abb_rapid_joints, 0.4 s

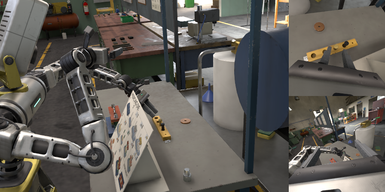R joints 71 11 -34 126 -123 69 30, 362 86 476, 38 92 -7, 92 -38 -4, 110. L joints 93 74 -111 101 -98 30 8, 531 345 89, 62 -26 -74, -38 -92 1, 35. Torso joints 432. Base. Camera 464 -978 703, 2 93 -37, 99 -6 -9
T_ROB_R: MoveAbsJ [71.3,10.9,-33.5,125.6,-122.6,68.9,30.3], vmax, fine, tool0;
T_ROB_R: g_MoveTo 110.0;
T_ROB_L: MoveAbsJ [93.0,74.3,-111.1,100.7,-97.9,30.0,7.9], vmax, fine, tool0;
T_ROB_L: g_MoveTo 35.4;
Set_torso [432.5];
Set_base [0.0,0.0,0.0];

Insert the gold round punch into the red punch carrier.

T_ROB_R: MoveAbsJ [71.3,10.9,-33.5,125.6,-122.5,68.8,30.2], vmax, fine, tool0;
T_ROB_L: MoveAbsJ [91.5,70.2,-110.6,96.3,-97.1,28.8,7.9], vmax, fine, tool0;
Set_base [0.0,-0.1,0.0];
